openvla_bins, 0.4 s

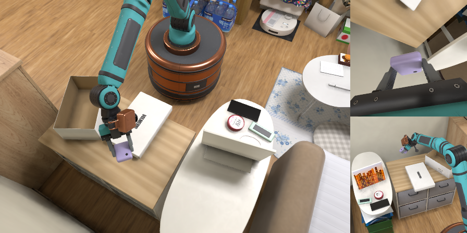R -203 133 890, 19 90 39, 95 -27 16, 59. Camera 1580, 0 -51 -86

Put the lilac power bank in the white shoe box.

69 84 146 129 139 145 115
